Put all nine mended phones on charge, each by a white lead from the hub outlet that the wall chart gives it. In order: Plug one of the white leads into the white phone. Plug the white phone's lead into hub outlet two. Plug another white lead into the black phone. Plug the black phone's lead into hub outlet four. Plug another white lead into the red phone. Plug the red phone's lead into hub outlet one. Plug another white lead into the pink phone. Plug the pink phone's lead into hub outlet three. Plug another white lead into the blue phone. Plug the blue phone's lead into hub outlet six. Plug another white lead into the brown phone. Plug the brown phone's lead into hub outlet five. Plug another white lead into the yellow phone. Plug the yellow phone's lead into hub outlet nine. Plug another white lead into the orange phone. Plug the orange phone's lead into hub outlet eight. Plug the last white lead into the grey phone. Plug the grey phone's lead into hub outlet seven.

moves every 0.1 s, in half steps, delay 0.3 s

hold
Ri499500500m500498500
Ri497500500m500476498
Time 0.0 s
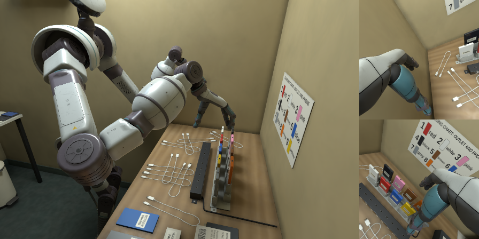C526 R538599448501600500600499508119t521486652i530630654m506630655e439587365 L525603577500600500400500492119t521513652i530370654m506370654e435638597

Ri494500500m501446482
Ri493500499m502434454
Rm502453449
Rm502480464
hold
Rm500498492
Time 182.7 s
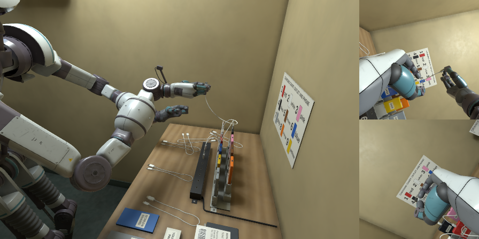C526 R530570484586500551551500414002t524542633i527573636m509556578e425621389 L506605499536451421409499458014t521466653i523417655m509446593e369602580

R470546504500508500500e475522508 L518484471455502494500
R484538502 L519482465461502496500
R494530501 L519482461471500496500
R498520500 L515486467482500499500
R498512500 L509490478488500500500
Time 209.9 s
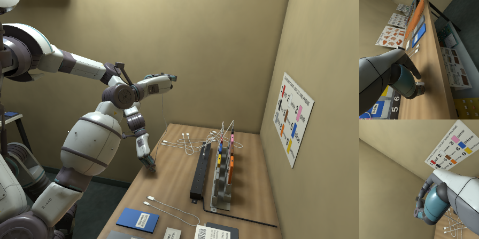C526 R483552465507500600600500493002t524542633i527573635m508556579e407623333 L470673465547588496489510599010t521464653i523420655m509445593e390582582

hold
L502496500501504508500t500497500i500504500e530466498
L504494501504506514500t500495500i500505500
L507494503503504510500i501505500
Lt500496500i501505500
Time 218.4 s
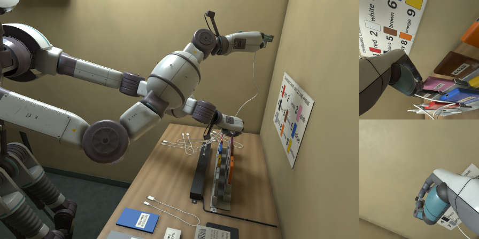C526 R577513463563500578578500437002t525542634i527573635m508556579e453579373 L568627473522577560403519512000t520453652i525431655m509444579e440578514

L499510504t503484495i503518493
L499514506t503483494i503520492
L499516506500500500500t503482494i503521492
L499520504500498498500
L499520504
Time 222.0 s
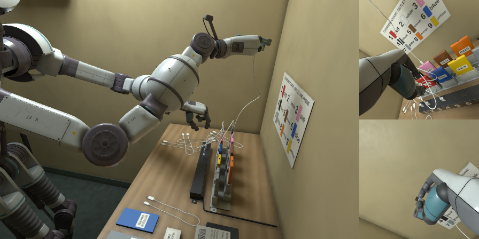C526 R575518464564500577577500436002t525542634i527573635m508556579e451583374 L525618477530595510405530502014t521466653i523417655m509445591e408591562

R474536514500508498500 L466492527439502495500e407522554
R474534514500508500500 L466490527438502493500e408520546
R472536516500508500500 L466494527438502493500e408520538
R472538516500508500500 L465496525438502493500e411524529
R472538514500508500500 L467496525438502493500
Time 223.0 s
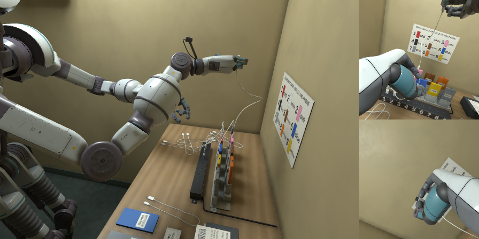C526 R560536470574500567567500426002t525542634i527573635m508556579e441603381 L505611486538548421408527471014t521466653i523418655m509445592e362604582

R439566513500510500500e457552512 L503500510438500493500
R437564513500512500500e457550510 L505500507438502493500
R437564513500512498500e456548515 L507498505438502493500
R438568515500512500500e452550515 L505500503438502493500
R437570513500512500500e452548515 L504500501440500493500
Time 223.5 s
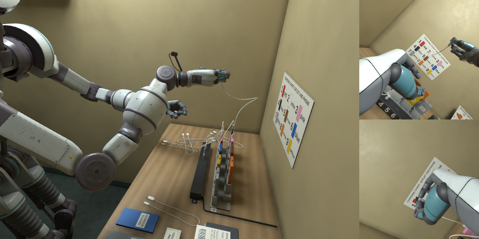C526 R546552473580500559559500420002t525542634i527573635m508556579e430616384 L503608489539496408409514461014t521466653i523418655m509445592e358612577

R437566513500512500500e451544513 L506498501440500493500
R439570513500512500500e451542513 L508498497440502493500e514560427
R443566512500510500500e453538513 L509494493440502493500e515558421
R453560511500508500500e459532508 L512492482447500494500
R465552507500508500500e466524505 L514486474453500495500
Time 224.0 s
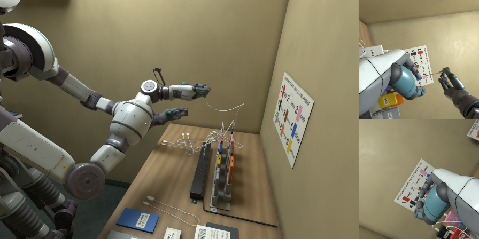C526 R529571476587500550550500413002t525542634i527573635m508556579e417629388 L505604491535445424409498459014t521466653i523418655m509445592e361625563

R480542505 L517482465463500495500
R492530503 L519482463471500498500
R498520500 L516488469482500499500
R498512500 L509494480490500499500
L503496492
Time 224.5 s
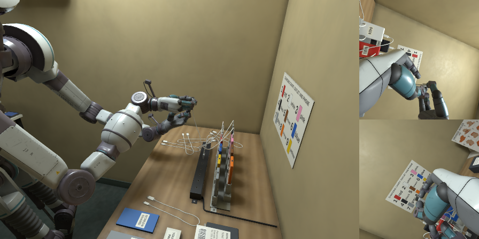C526 R519584478590500544544500410002t525542634i527573635m508556579e409634389 L508599486530417453408487464014t521466653i523418655m509445592e367636543

R500500502 L500498498498500500500
L500500500
hold
hold
hold
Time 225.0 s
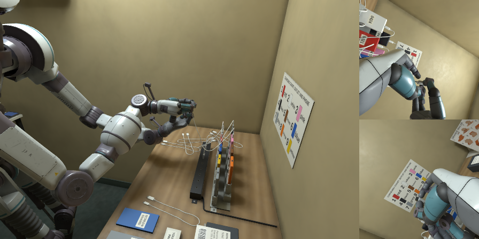C526 R519586478590500544544500410002t525542634i527573635m508556579e408635389 L510598483530414459408485465014t521466653i523418655m509445592e369638539

hold
hold
hold
hold
hold
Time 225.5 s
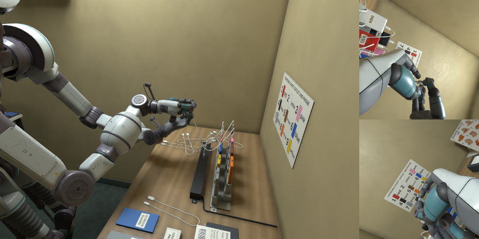C526 R519586478590500544544500410002t525542634i527573635m508556579e409635389 L510598483530414459408485465014t521466653i523418655m509445592e369638539

hold
hold
hold
hold
hold
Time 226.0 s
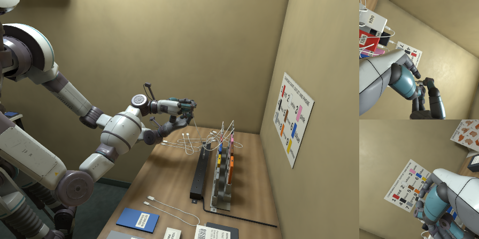C526 R519586478590500544544500410002t525542634i527573635m508556579e409635389 L510598483530414459408485465014t521466653i523418655m509445592e369638539

hold
hold
L508500499499500506500t500498500i500503500
L514500498498500512500t500499500i500501500
L521496491498500516500t500494499i501506499m500500499
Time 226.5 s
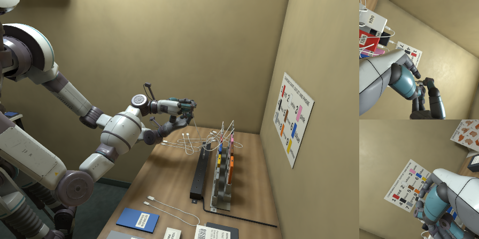C526 R519586478590500544544500410002t525542634i527573635m508556579e409635389 L510598483530414459408485465014t521466653i523418655m509445592e369638539

L524492484498500516500t500499500i500502500m500500501
L520484483499500510500i500501500
L514482484t500494499i501506499m500500499
L509484491500500502500t500501500i500501500m499500500
R500502502 L503490495t499500500i500502500
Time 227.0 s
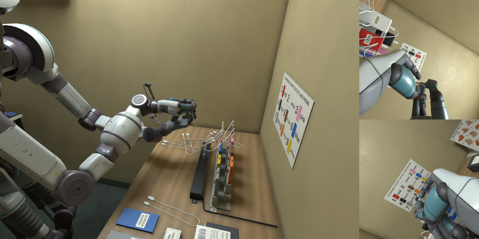C526 R519586478590500544544500410002t525542634i527573635m508556579e409635389 L515596481539417461410474465009t522463653i523422655m509446593e368641533

L500494498t500495499i501507498m500500498
Lt499503501i500501500m501500500
Li499496501m500500501
Lt499507502
Lt499507502
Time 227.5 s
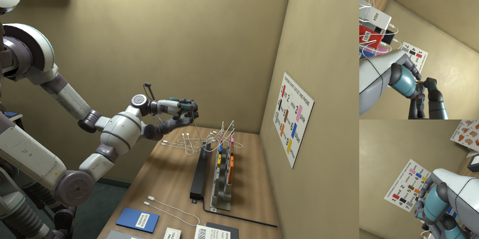C526 R519586478590500544544500410002t525542634i527573635m508556579e409635389 L517594479540418460410473465000t522457652i524428653m508445591e369641531

Lt499507502i500499500
hold
Lt499506501
L500498498t499503501
L499500496498498500500t500497500i500504500
L497502494494498503500t500495500
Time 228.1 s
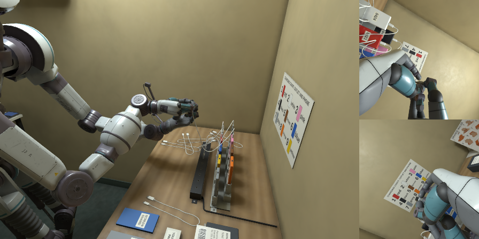C526 R519586477590500545545500410002t525542634i527573635m508556578e408635388 L517594479540418460410473465006t521460653i524423655m508445593e369641532

L497504494495498505500t500495500i501505500
L498500498498498502500t500496500i501505500
L500500500t499501500i500505500
Lt499500500i500502500
Lt500495498i501505498m500500499
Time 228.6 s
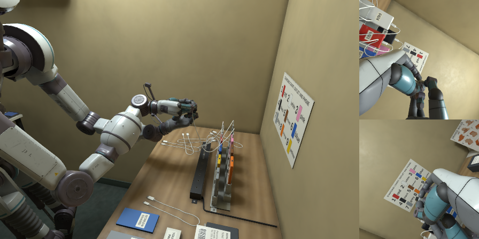C526 R519586477590500545545500410002t525542634i527573635m508556579e409635389 L516594478542417463411470465000t522455653i524428655m508445593e368643528

Lt500490497i501508497m500501496
Lt501487496i502511496
Lm500500496
L500500500t501489497m500500496
Rt500508496 Lm500500496
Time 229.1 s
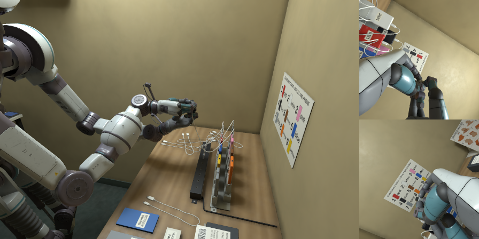C526 R519587478590500544544500410002t525542634i527573635m508556579e408635389 L517594478542417463411470465000t522454653i524430655m508446590e368643528

Lm500500496
hold
Lm501500496
Ri501492496
Rt500504498i501496498 Lt501487496i502513496m500500496
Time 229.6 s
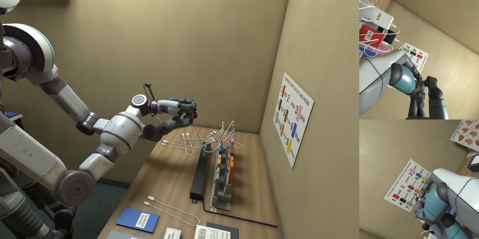C526 R519587478590500544544500410002t524542634i527573635m508556579e408635389 L517594478542417463411470465000t522453653i525430655m508446584e368643528

Rt500499500i500499500 Lt501486495m500499497
Ri500501500
Rt500499500 Lm500499499
Rt500499500i500502500
Rt500498500i500502500
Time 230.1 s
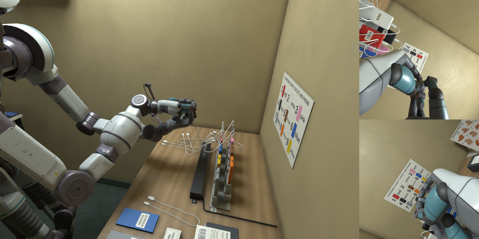C526 R519587478590500544544500410004t524541634i527573636m508556579e408635389 L517594478542417463411470465000t521453653i525430655m509445579e368643528

Rt500496500i499504500
Ri499504500m500499503
Rt500499500m500499507
Rm500500507
R498500498m500500504
R496498499m500500504
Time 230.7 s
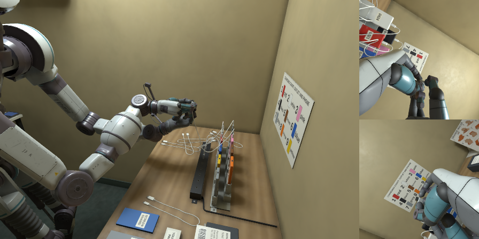C526 R519587478590500544544500410009t524537634i526578636m508555581e408635389 L517594478542417463411470465000t521453653i525430655m509444579e368643528

R491496495m500500505
R484492490m500500505
R475490479m500499504 L500504500504500501500
R467488464e487510466 L500508500510500501500
R457490444500500498500m500500501e482512444 L499516504520502501500
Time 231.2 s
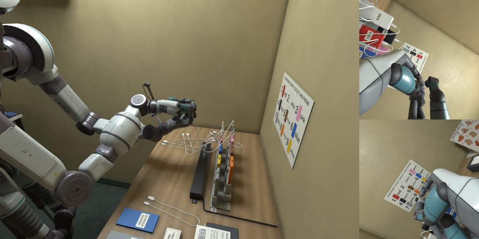C526 R517586477590500544544500410009t524538634i526579636m508555589e407636388 L517594478542417463411470465000t521452653i525430655m509444579e368643528

R451488426498498498500e471514425 L499524508533502503500
R453492412489494496500e469510395 L502530514545502506500
R459498401480490491500m500500501e470498361 L504534516553504506500
R472510391472482488500e448492340 L507540519558504508500
R481516385461476485500e419490334 L509538523560504507500
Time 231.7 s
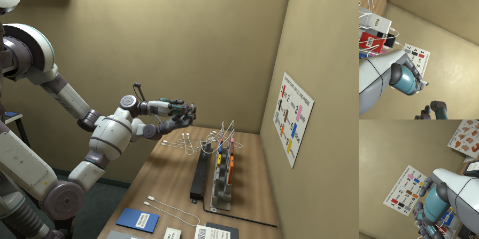C526 R506583463589500546546498411009t524538634i526579636m509554592e401639370 L517599479544427447411476460000t521452653i525430655m509444579e367639539

R485526385453472483500e401482336 L510536525560506507500
R486534389451470483500e396468341 L510534527560506507500
R488542393449468485500e402452353 L510534525560504507500
R491550396448468489500e408444370 L511534523560504507500
R492560402449470493500e423438386 L511538521558504508500
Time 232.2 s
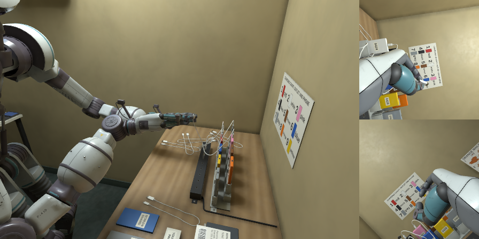C526 R499587434579508561559463428009t524538634i526579636m509554593e381634327 L519611483545468416411493455000t521452653i525430655m509444579e368623561

R493564410447470494500e449416388 L511532523557504506500
R497572424445470498500 L511534521560506507500
R499572436444470502500 L513528518560506507500
R498570448448474506500 L512528516560504507500
R500562460453478509500 L510526513558504508500
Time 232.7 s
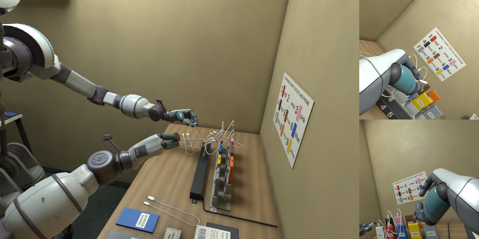C526 R496604409562536570569432474009t524538634i526579636m509554593e365613294 L521623489542520411409511460000t521452653i525430655m509444579e373609574

R500546472463484509500 L510518511558504508500
R501528480475490506500 L512512510560504507500
R501516490484494504500 L511514506560504507500
L511512504560504507500
R500500498 L509514505560504507500e549466489
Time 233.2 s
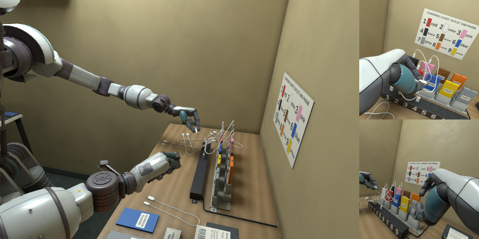C526 R495621398546566559573434517009t524538634i526579636m509554593e374585278 L524632493536566434407524473000t521452653i525430655m509444579e382598578

L508514503558504508500e552468484
L510516503558504508500
L510522501560504507500
L516524496560504507500
L518534487560504507500
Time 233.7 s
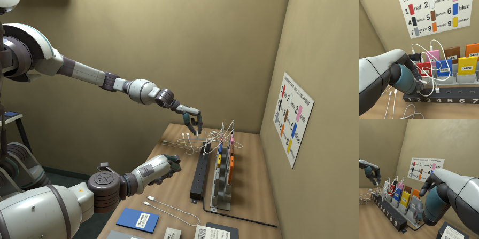C526 R495622397545569557573435521009t524538634i526579636m509554593e376582278 L527637497528593478404527491000t521452653i525430655m509444579e394591574

L523546474556504508500e569500435
L527556464551502507500e570506423
L529554463541502504500
L527548466529502504500
L521534477518502501500
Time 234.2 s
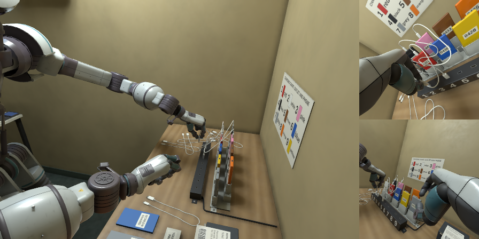C526 R495623397545569556573436521009t524538634i526579636m509554593e376582277 L531647496522593529402520508000t521452653i525430655m509444579e411590559

L512522486
L505512493
hold
hold
hold
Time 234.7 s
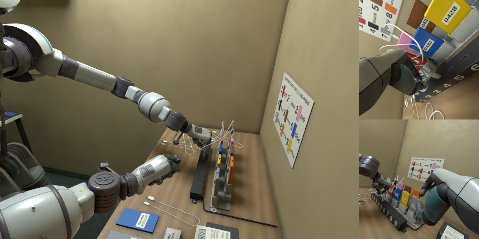C526 R495622397545569557573436521009t524538634i526579636m509554593e376582277 L537657491520586547402516513000t521452653i525430655m509444579e418593548

hold
L500502500498500500500
L501504504488498504500
L503508508479496505500
L503508510475496506500
L503510510475496506500
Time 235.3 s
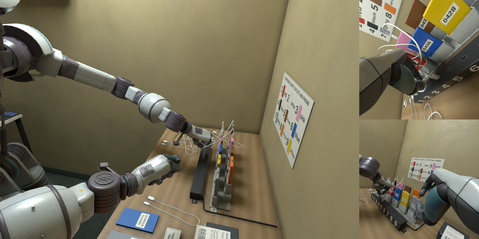C526 R495623397545569557573436521009t524538634i526579636m509554593e376582277 L537657491519588543402516512000t521452653i525430655m509444579e418593548

L503508510480498503500e492496513
L505508509488500502500
L505504507494500501500
L503506506
L503506504
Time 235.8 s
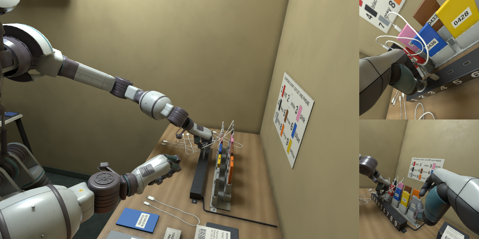C526 R495622397545569557573435521009t524538634i526579636m509554593e376582278 L538660493515595527401514507000t521452653i525430655m509444579e415593552

L503508504502500500500
L500510498512500498500
L497510490521500495500
L496508484527500492500
L494510485525500490500
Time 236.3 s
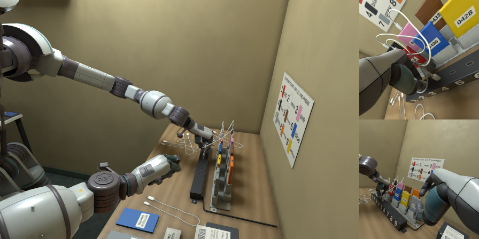C526 R495622397545569557573435521009t524538634i526579636m509554593e376582278 L539661493515595529401514507000t521452652i525430655m509444579e415594551

L494508489515500494500
hold
hold
hold
hold
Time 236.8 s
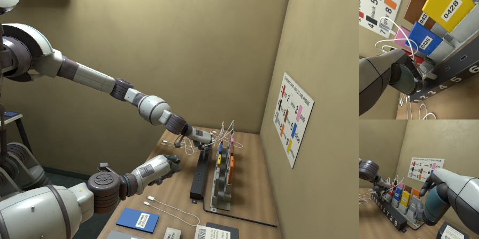C526 R495622397545569557573435521009t524538634i526579636m509554593e376582278 L538661491521588543402518509000t518451652i525429655m509444579e417596547

L495506497499496492500t504487496i502515494
L495508495498494486500i502516494
L495510495498496488500t505486496
L497510494i503516494
L497512496500500498500
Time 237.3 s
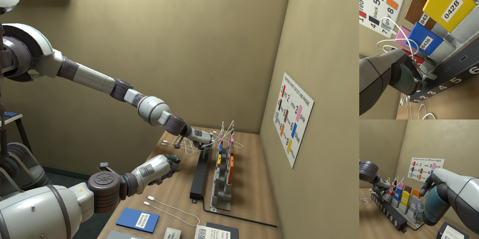C526 R495623397545569557573436521009t524538634i526579636m509554593e376582278 L538661491524587543403524507000t518451652i524429655m509444579e415598547

L500512498500500498500
hold
L500512498
hold
hold
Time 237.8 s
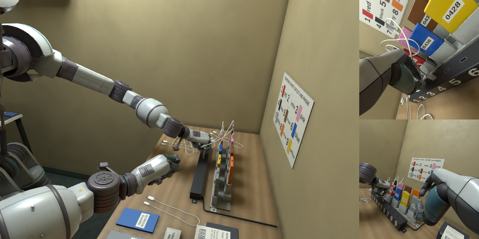C526 R495623397545569557573435521009t524538634i526579636m509554593e376582278 L538662491527586543404528505000t517449652i525428655m509444579e414599547

hold
L500508498500500500500
L500506500500498498500
L500508498t505489497i502516495
L499508494
R502500500 L499508492500500500500
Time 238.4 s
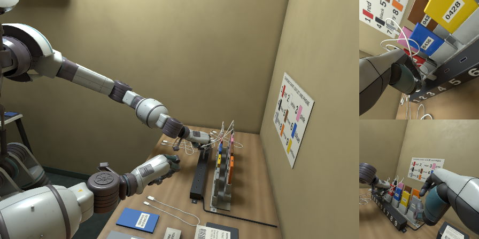C526 R495623397545569557573436521009t524538634i526579636m509554593e376582278 L537662491527586543404528505000t517449652i525428655m509444579e414599547

L497510492500500498500
L496512499e500500502
hold
L500512502500500500500
hold
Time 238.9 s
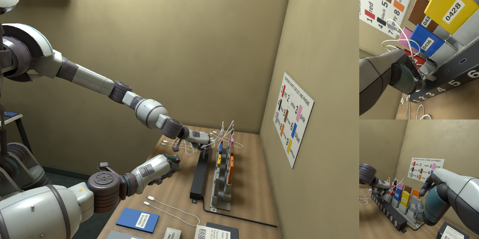C526 R495622397545569557573435521009t524538634i526579636m509554593e376582278 L537662490529586543405530504000t516449652i524428656m509444579e414600547

L500510498
hold
hold
hold
L500504500
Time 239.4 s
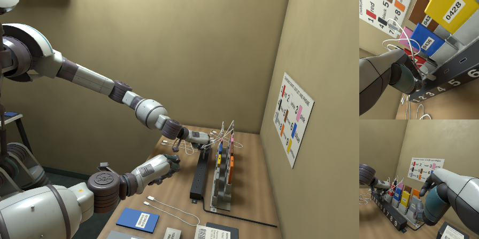C526 R495622397545569557573435521009t524538634i526579636m509554593e376582278 L537662491529586543405531504000t516449652i524428656m509444579e414599547

L500500502500500500500
L500494502
L498490500
L493484495
L488484490
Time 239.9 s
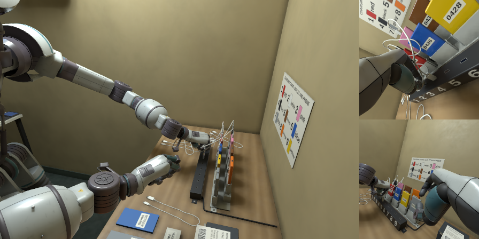C526 R495623397545569557573436521009t524538634i526579636m509554593e376582277 L537661491529586543405531504000t517450652i524429655m509444579e414599547

L493488493
L498494500
hold
hold
hold
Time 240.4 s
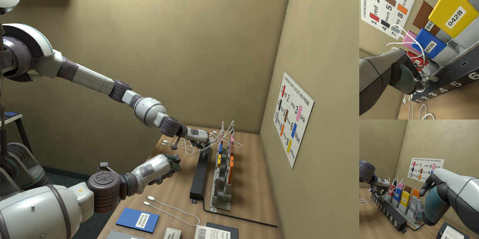C526 R495622397545569557573435521009t524538634i526579636m509554593e376582277 L536657490529585543405531504000t517450652i524429655m509444579e414599548

hold
L504506501497500508500
L507508503492500515500
L509508505490500518500
L509510505490500518500
L507508507490498512500
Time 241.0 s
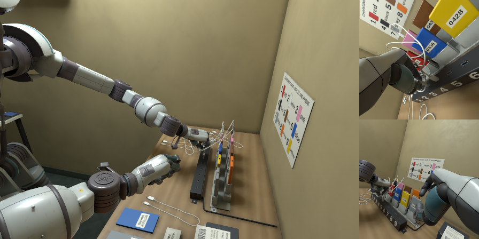C526 R495622397545569557573435521009t524538634i526579636m509554593e376582278 L536658490526587542404527503000t517450652i524429655m509444579e415598548

L505506507491500505500
L505506507
L505506505498500500500
L503506504e502494502
L503506504502500500500
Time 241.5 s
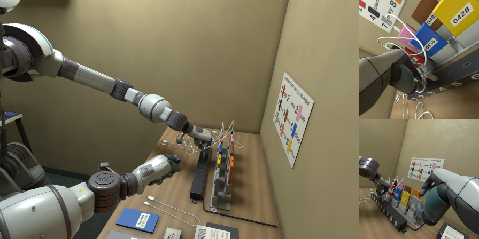C526 R495622397545569557573435521009t524538634i526579636m509554593e376582278 L538660492516593534401517501000t517450652i524429655m509444579e416596548

L500504498512500496500
L497508490521500495500
L494510485525500492500
L494510487525498490500
L497510492515498494500
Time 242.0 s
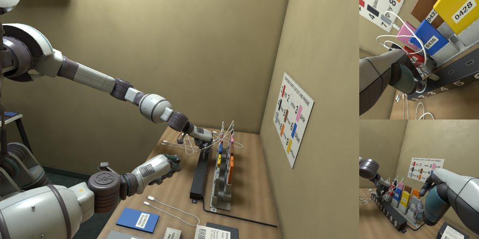C526 R495622397545569557573435521009t524538634i526579636m509554593e376582278 L538661492518590539402518502000t517450652i524429655m509444579e417596546

L499506496506500499500
hold
hold
hold
L498506502t506487496i503517494
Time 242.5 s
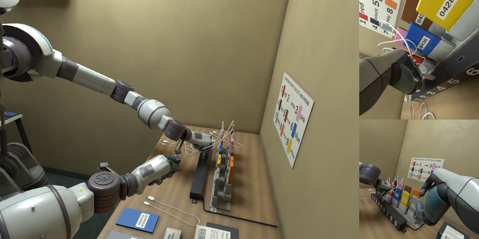C526 R495622397545569557573435521009t524538634i526579636m509554593e376582278 L538662490522583551403523505000t517450652i524429655m509444579e418598542

L499508504
L498510500500498498500t506486496
hold
L498512498500498498500
L500512502
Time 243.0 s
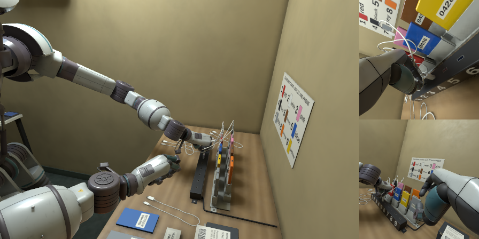C526 R495622397545569557573435521009t524538634i526579636m509554593e376582278 L538662491522583551403523504000t517450652i524429655m509444579e418598542

hold
hold
L498510502
hold
L498510502500500500500
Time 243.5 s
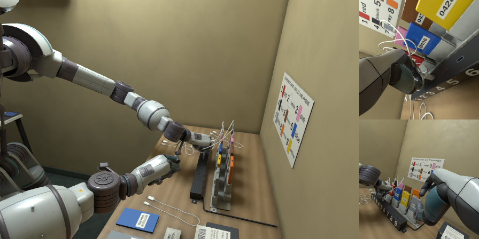C526 R495622397545569557573435521009t524538634i526579636m509554593e376582278 L538662490523583551403525503000t516450652i524429655m509444579e418599542

L498514502500502498500
L496516503497502496500
L496518503497500494500
hold
L498520502500498498500
